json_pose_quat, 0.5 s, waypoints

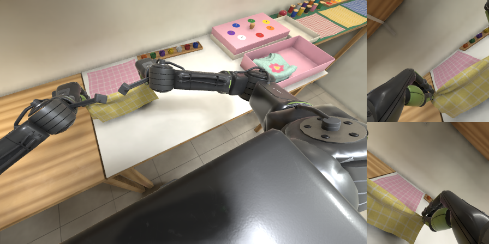R 538 -97 141, 35 2 -94, 94 1 35, 0, tips 15 39 124, 22 49 125, 5 47 125, -12 47 122, -28 49 109. L 537 131 139, 35 0 -94, -94 3 -35, 0, tips 15 -40 125, 23 -50 125, 4 -48 126, -13 -47 122, -28 -49 109. Base. Head -27 60. Camera 82 -30 570, 44 -23 -87, -46 -89 0
{"right": {"position": [0.538, -0.097, 0.141], "rotation": [0.122, 0.692, 0.700, 0.132], "gripper": 0.000, "thumb": [0.015, 0.039, 0.124], "index": [0.022, 0.049, 0.125], "middle": [0.005, 0.047, 0.125], "ring": [-0.012, 0.047, 0.122], "little": [-0.028, 0.049, 0.109]}, "left": {"position": [0.537, 0.131, 0.139], "rotation": [0.127, -0.685, 0.707, -0.122], "gripper": 0.000, "thumb": [0.015, -0.040, 0.125], "index": [0.023, -0.050, 0.125], "middle": [0.004, -0.048, 0.126], "ring": [-0.013, -0.047, 0.122], "little": [-0.028, -0.049, 0.109]}, "base": [0.000, 0.000, 0.000], "head": [-0.479, 1.052]}

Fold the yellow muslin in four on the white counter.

{"right": {"position": [0.507, -0.097, 0.114], "rotation": [0.127, 0.691, 0.697, 0.140], "thumb": [0.017, 0.055, 0.118], "index": [0.020, 0.040, 0.122], "middle": [0.005, 0.042, 0.123], "ring": [-0.012, 0.048, 0.122], "little": [-0.028, 0.050, 0.109]}, "left": {"position": [0.508, 0.132, 0.113], "rotation": [0.131, -0.683, 0.707, -0.129], "thumb": [0.017, -0.061, 0.117], "index": [0.020, -0.038, 0.122], "middle": [0.004, -0.042, 0.123]}}
